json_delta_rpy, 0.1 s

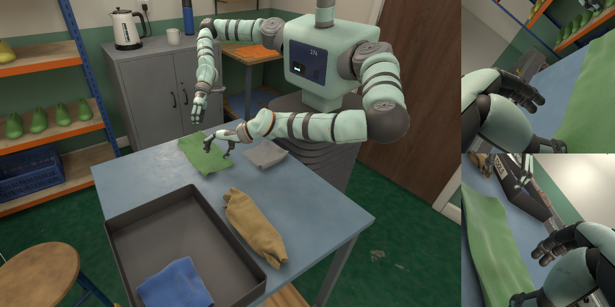R 506 -145 71, 29 23 -93, 66 66 37, 46, tips 12 10 105, 18 68 105, 4 69 106. L 547 74 73, 29 -23 -93, -67 64 -37, 46, tips 13 -10 104, 18 -68 105, 3 -69 105. Base. Camera 858 672 576, -41 -68 -60, -85 52 -1

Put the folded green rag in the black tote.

{"right": {"position": {"x": 0.4, "y": 4.8, "z": 1.2}, "rotation": {"roll": -1.0, "pitch": 1.4, "yaw": 3.3}}, "left": {"position": {"x": 4.1, "y": -6.0, "z": 1.1}, "rotation": {"roll": 1.1, "pitch": 1.4, "yaw": -3.6}}}
